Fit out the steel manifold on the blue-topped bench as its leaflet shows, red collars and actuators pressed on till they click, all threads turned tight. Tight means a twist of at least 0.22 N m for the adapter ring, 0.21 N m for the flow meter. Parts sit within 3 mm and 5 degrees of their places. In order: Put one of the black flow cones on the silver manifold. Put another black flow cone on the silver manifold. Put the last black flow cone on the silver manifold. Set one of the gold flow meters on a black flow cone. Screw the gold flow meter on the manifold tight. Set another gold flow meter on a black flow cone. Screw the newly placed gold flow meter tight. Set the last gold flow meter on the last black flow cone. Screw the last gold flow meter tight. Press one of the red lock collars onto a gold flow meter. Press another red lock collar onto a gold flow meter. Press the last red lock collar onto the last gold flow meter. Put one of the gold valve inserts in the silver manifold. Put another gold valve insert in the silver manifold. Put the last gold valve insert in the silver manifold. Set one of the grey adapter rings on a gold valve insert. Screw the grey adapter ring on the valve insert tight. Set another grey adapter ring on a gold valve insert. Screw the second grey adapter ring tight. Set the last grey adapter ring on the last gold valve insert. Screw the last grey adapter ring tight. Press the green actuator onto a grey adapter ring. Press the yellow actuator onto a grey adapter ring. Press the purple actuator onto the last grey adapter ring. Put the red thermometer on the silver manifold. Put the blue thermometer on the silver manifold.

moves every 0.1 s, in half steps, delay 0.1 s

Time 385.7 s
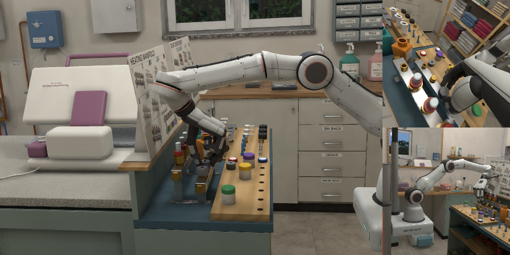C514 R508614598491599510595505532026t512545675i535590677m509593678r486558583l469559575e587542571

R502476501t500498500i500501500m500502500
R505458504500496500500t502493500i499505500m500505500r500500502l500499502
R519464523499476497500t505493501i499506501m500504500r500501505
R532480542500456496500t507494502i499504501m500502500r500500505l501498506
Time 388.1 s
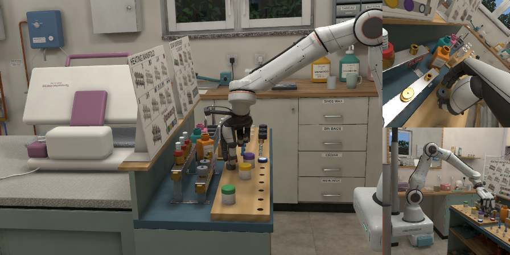C514 R531628632500600500490500600041t521536676i534597678m509598678r486557594l469555585e628515576

R502512501
hold
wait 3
Rt500502500i500496500m500496500
Rt500505500i500494500m500494500
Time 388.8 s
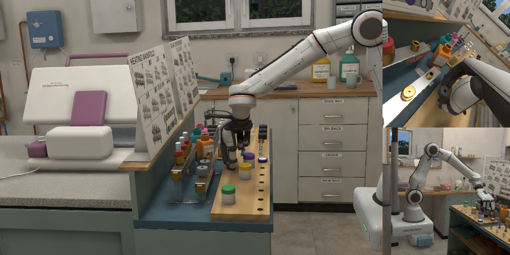C514 R531629632500600500490500600041t521536676i534597678m509598678r486557594l469555585e627515576

R502500501500502500500i500494500m500494500
Rt500504500i500494499m500494499
R501498498500502500500t500504500
R501498498500502500500t500499500i500497500m500499500
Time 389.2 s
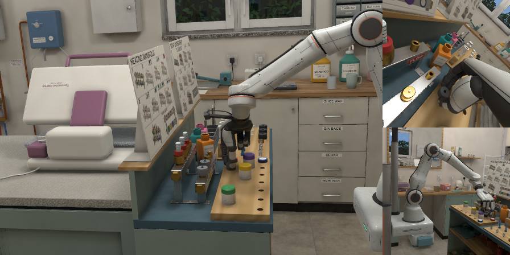C514 R531629632500600500491500600029t521540677i534590678m509591678r486557594l469555585e627515576

R502498501500502500500t501506499i499498500m499497499r500500499l501500499
R502498501500502500500t501514496i499494498m499494497r500500496l501501496
R503498499500502500500t502520494i498492497m499491496
R503494499t501518495m500492497r500500496l501501496
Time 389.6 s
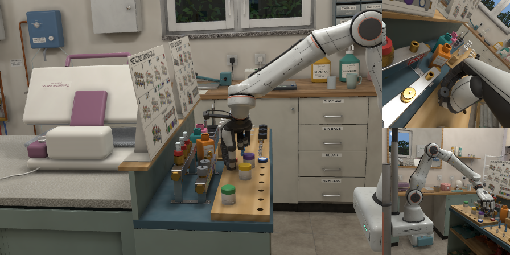C514 R531629632500600500493500600026t521542676i534589678m509589677r486557591l470556582e627515576

R500474500t501518495i498491497m500491497r500500496l501501496
R495452496500496500500r500500496
R479438478500480500500r500501496l500501497
R457432458500462500500i499491498r500501496l500501497
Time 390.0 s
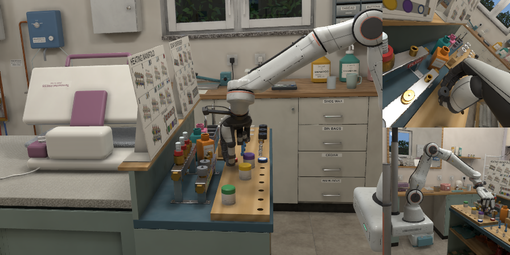C514 R530622631500600500490500599025t521543676i533588677m509589677r486557586l470557578e630514575

R442426443500450500500
R436424436500444500500t501517495r500501496l500501497
R439432440499446502500
R446446447497452501500t501516496i498492498m500492498r499501497l500501497
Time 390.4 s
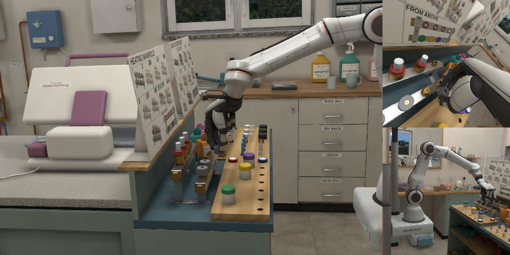C514 R519609620501600501458500591025t521543676i534588678m509589677r486558583l470558575e634513573

R467484469497470501500t501515496r499502498
R488520488
R499524497497498503500t501513497i499493498m500493497r500502499
R502508501t501512497
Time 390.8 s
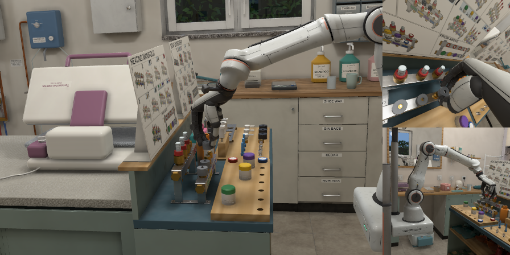C514 R511605613502600501438500579025t521543676i533588678m509589678r486560580l469559572e633513572

R504498502499500502500i499494498m500494497
Rt500511497
R502500501m499495498
R503510503498500504500t500512497m499494498
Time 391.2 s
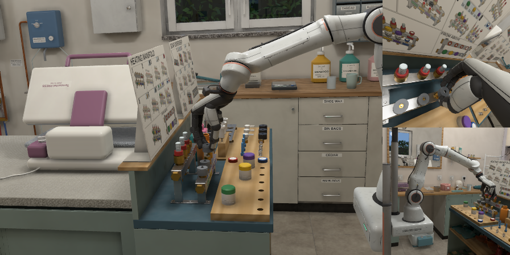C514 R511606612500600500438500578026t521542676i534588678m509589678r486561579l469559572e633513572

R502520505496500505500
R502522505496500505500t501514497i499494498
R501520503
R502524501
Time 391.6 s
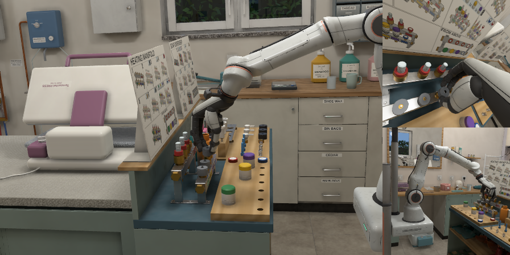C514 R511610613498600498438501578025t520542676i534588678m508589678r486561579l469559572e633513573

R502526501
R502516501
hold
Rt501512497
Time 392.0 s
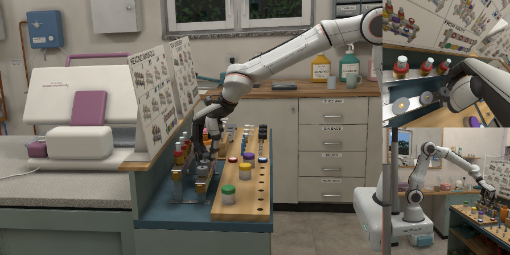C514 R511614613498600497438501578025t521542676i534588678m508589678r486561579l469559572e632513573

hold
R504500502500506500500
R504500502500532500500
R504500502497562501500
R502502501497580503500
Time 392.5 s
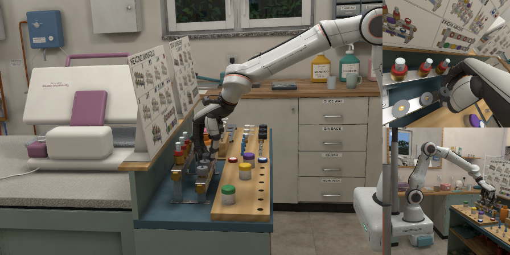C514 R511614613497600497452501588026t521542676i534588678m508589678r486561579l469559572e628515572

R504502500498586504500
R504502500498588504500
R504502500496590505500
R505502498496590505500
